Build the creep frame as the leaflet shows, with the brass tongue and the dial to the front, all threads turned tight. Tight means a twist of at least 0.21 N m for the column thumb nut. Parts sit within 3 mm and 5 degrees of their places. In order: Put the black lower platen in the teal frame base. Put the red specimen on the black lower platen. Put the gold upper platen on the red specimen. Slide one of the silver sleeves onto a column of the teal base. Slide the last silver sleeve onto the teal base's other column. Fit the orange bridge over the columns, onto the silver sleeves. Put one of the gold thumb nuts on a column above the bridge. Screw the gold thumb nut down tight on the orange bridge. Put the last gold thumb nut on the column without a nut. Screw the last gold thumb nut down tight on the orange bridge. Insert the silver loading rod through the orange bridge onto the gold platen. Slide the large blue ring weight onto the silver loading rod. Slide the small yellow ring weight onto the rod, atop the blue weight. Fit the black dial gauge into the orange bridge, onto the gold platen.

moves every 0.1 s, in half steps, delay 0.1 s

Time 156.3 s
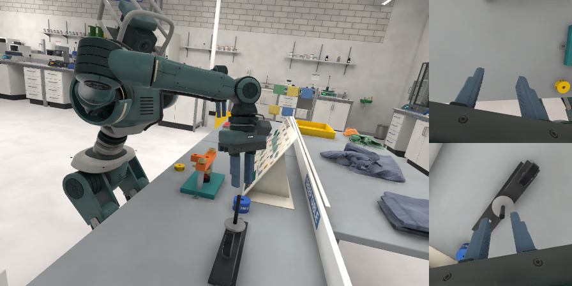C517 R523568387510598486419500442030e444508379 L517560562515599492451500413048e471527628

R499566497
R501566498e507534492
R500556500e507534492
R500548500
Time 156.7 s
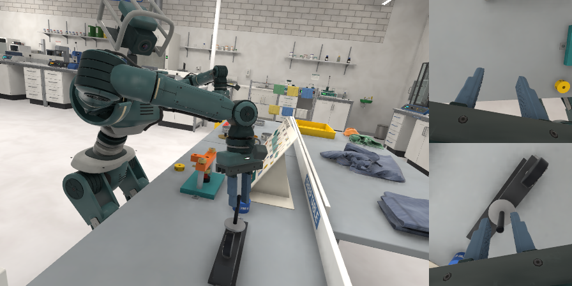C517 R523583386510599486419500442030e445513378 L517560562515599492451500413048e471527628

R500528500
hold
hold
hold
R500500500500500500470
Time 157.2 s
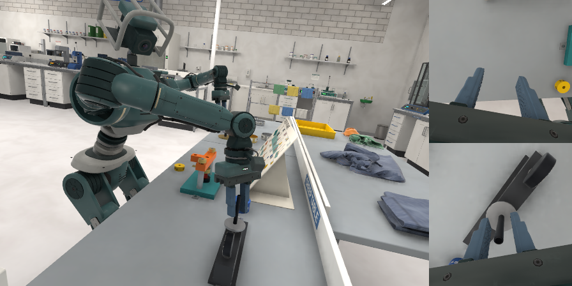C517 R523588386510599486419500442030e446516377 L517560562515599492451500413048e471527628

hold
hold
hold
hold
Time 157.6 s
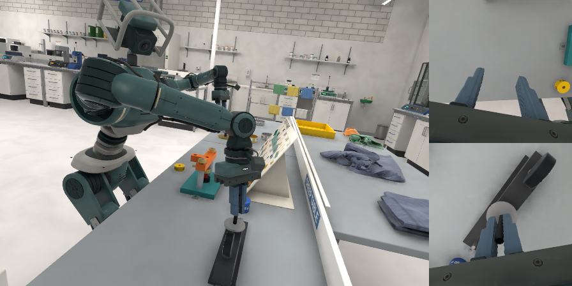C517 R523588386510599486419500442010e446516377 L517560562515599492451500413048e471527628

hold
R500488500
R500466500
R502444501
R499436502
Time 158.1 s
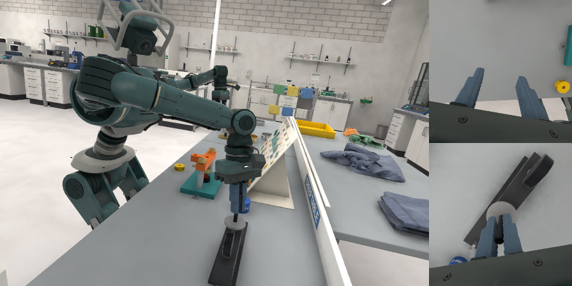C517 R523585386510599486419500442010e445515377 L517560562515599492451500413048e471527628

R500434504
R498434511
R495434529500498500500
R487434557500496500500e497466512
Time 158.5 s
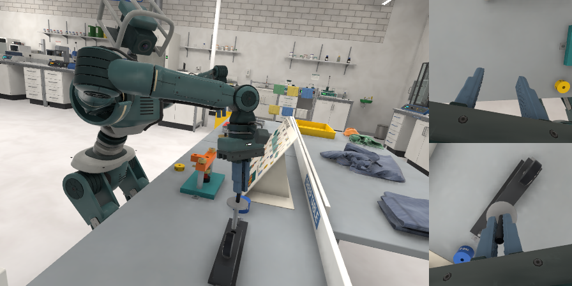C517 R523573387510599486419500442010e444511378 L517560562515599492451500413048e471527628

R484440583500492500500e500462516
R479446599500492500500
R479450608500492500500
R478452610500490500500
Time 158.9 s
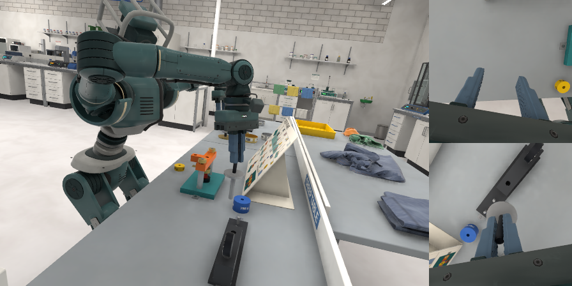C517 R519558403511598486422500438010e444504381 L517560562515599492451500413048e471527628

R477456611500490500500
R478462614500492500500e525460537
R477468616502492501500e529458545
R476474618502490501500e531462550
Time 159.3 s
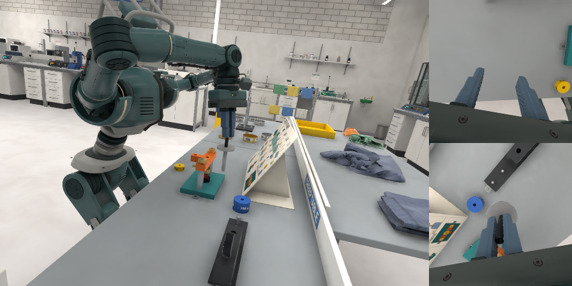C517 R514549427512598487426500433010e448496388 L517560562515599492451500413048e471527628

R477482616500490500500e533466554
R478490617500490500500e538470559
R477496619500490500500e539472564
R476502618500490500500e538476570
